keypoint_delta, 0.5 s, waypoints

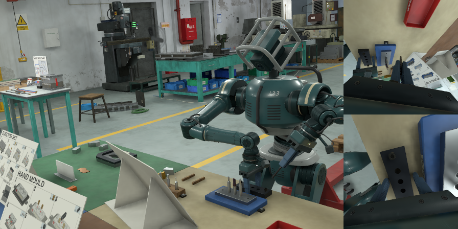R 280 686 1462, 1 100 0, -73 1 -68, 64. L 346 494 1227, -61 79 8, -63 -42 -66, 5. Base. Camera 703, -2 23 97, 100 9 0

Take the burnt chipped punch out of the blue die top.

R497449506502505459487495497 L500500500503502503497497497
